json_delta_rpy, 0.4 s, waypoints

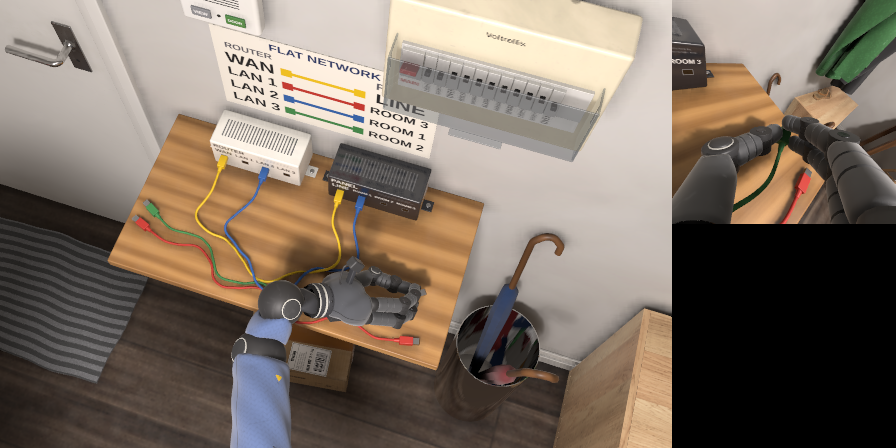R 495 -892 73, 23 -84 -49, -82 -44 36, 2, tips 0 -13 176, 15 6 176, -15 16 179. Base. Camera 34 -766 1432, 40 0 -91, 0 -100 0

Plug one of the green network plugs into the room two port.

{"arm": {"position": {"x": 12.6, "y": 27.3, "z": 40.4}, "rotation": {"roll": 0.4, "pitch": 2.1, "yaw": 17.5}, "grip": 0.00, "thumb": {"thumb_x": 0.0, "thumb_y": 9.6, "thumb_z": -4.0}, "index": {"index_x": 0.0, "index_y": -3.8, "index_z": -1.5}, "middle": {"middle_x": 0.0, "middle_y": -12.7, "middle_z": -4.9}}}
